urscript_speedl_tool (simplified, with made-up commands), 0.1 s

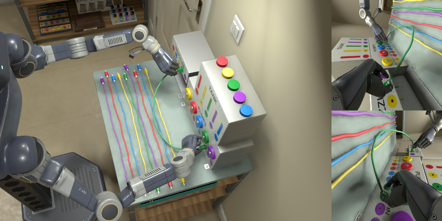R 223 1283 551, 68 70 21, -29 0 96, 7, tips 15 31 124, 15 63 126, 6 44 74, -10 40 65, -22 39 59. L 112 1180 896, 66 72 20, -29 0 96, 10, tips 15 -29 124, 15 -64 125, 7 -44 74, -10 -41 64, -22 -39 57. Base. Camera 2194, 5 87 50, 100 -6 0

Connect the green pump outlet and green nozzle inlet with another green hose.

right: speedl(in_tool([-0.007, -0.002, -0.042, 0.00, 0.00, 0.00]), a=5)
right: rq_move(228)
right: set_thumb([0.000, 0.000, 0.000])
right: set_index([0.004, -0.016, 0.004])
right: set_middle([0.000, 0.000, 0.000])
right: set_ring([0.000, 0.004, 0.012])
right: set_little([0.000, 0.000, 0.000])
left: speedl(in_tool([0.017, 0.015, -0.113, -0.15, -0.08, -0.16]), a=5)
left: rq_move(230)
left: set_thumb([0.000, 0.000, 0.000])
left: set_index([0.000, 0.000, 0.000])
left: set_middle([0.000, 0.000, 0.000])
left: set_ring([0.000, 0.000, 0.010])
left: set_little([0.000, 0.000, 0.000])
set_base([0.000, 0.000, 0.00])
